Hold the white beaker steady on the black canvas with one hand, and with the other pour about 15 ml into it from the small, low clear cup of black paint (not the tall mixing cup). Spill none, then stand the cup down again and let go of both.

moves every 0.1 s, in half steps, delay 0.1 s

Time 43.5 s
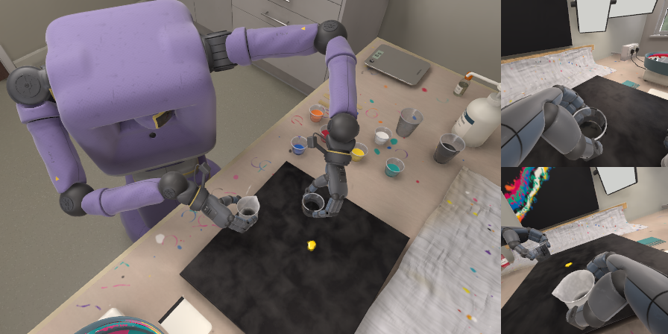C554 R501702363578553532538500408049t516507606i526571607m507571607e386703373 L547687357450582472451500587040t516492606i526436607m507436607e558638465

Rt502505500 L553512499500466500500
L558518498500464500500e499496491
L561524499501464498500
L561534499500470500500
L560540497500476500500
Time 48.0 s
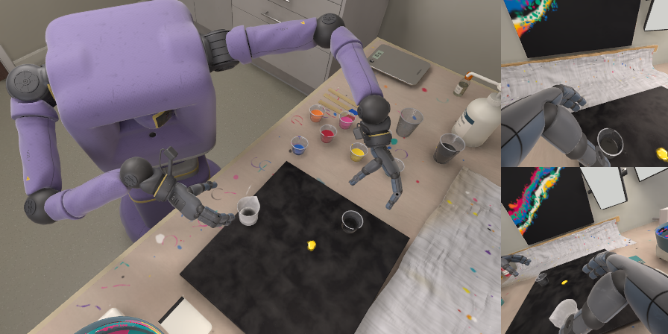C554 R486678356579553532538500408083t517489604i526591607m507591607e375690361 L580681364464582456422500563082t517511604i526408607m507408607e559639472

hold
hold
hold
hold
hold
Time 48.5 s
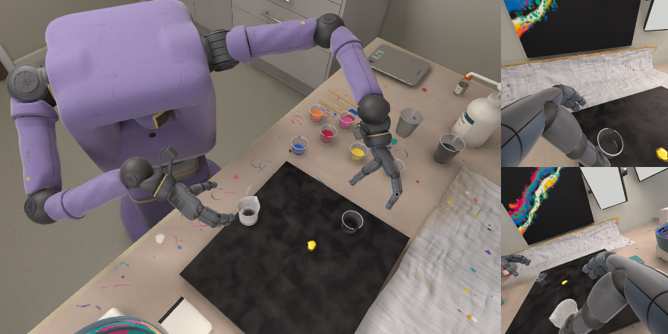C554 R486678356579553533538500408083t517489604i526591607m507591607e375690361 L580681364464582456422500563082t517511604i526408607m507408607e559639472

hold
hold
hold
hold
hold
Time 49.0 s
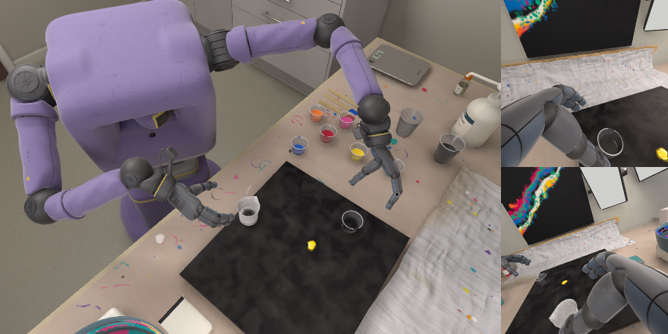C554 R486678356579553532538500408083t517489604i526591607m507591607e375690361 L580681364464582456422500563082t517511604i526408607m507408607e559639472

hold
hold
hold
hold
hold
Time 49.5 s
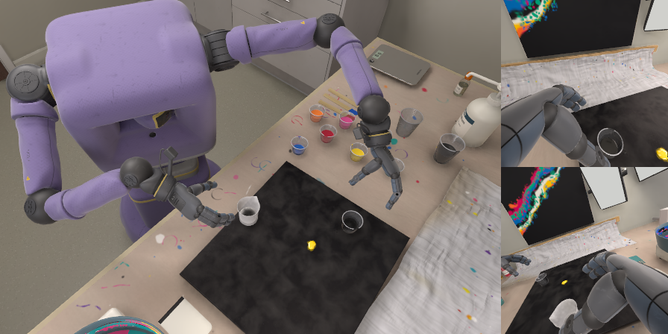C554 R486678356579553532538500408083t517489604i526591607m507591607e375690361 L580681364464582456422500563082t517511604i526408607m507408607e559639472

done
